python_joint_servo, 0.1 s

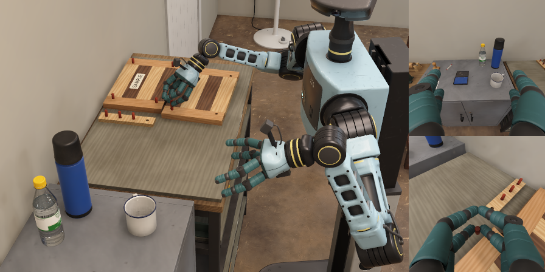R joints -9 42 18 111 70 -65 59, 506 -347 117, 65 40 -64, 53 -85 0, 0, tips 19 -4 131, 19 9 131, -19 12 131, -19 -10 131. L joints -11 49 67 141 -92 85 -87, 386 373 407, 90 -24 -38, -27 -96 -4, 112, tips 19 66 131, 19 -66 131, -19 -66 131, -19 66 131. Torso joints 752. Base. Camera 507 1335 1222, -6 -80 -60, -100 8 -1
right.servo_j([-0.152, 0.729, 0.311, 1.945, 1.226, -1.134, 1.022])
right.gripper.move(0.000)
right.move_thumb(0.019, -0.004, 0.131)
right.move_index(0.019, 0.009, 0.131)
right.move_middle(-0.019, 0.012, 0.131)
right.move_ring(-0.019, -0.010, 0.131)
left.servo_j([-0.195, 0.851, 1.176, 2.459, -1.607, 1.476, -1.525])
left.gripper.move(0.112)
left.move_thumb(0.019, 0.066, 0.131)
left.move_index(0.019, -0.066, 0.131)
left.move_middle(-0.019, -0.066, 0.131)
left.move_ring(-0.019, 0.066, 0.131)
torso.move(0.752)
base.move(0.000, 0.000, 0.000)

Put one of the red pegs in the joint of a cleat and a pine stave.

right.servo_j([-0.411, 0.669, 0.534, 2.096, 1.371, -1.204, 0.860])
right.move_thumb(0.019, -0.001, 0.130)
right.move_index(0.019, 0.004, 0.129)
right.move_middle(-0.019, 0.006, 0.129)
right.move_ring(-0.019, -0.003, 0.129)
left.servo_j([-0.196, 0.852, 1.174, 2.459, -1.609, 1.475, -1.525])
